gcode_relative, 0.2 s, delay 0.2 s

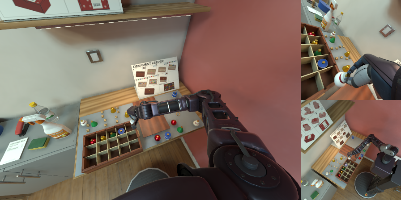R 449 -33 163, 5 3 -100, 87 49 6, 2, tips 13 28 105, 14 48 106, 6 36 58, -8 35 51, -18 33 47. Base. Head -20 50. Camera 124 -28 705, 60 -22 -77, -34 -94 0

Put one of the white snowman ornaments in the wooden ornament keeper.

G91 G1 X-1.3 Y7.8 Z-16.4 A0.0 B0.0 C0.0 S0.5
